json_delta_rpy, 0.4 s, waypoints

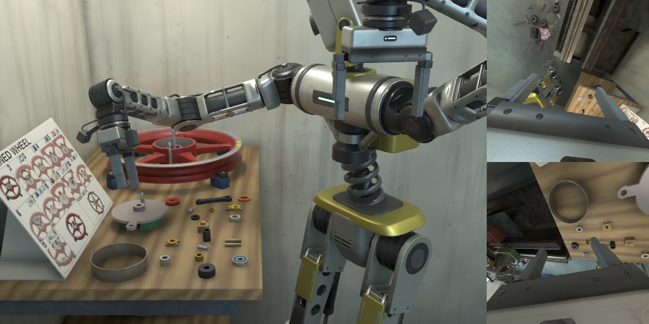R 537 -190 191, 0 44 -90, -59 -72 -36, 84. L 340 350 433, 0 0 -100, 89 -46 0, 110. Base. Camera 939 884 616, -52 -79 -32, -83 56 -1

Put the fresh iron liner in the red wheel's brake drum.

{"right": {"position": {"x": 37.9, "y": 20.5, "z": -102.7}, "rotation": {"roll": -21.6, "pitch": 0.7, "yaw": 1.2}}, "left": {"position": {"x": 0.1, "y": 0.0, "z": -0.2}}, "base": {"forward": -0.1, "left": 0.0, "turn_left": 0.0}}
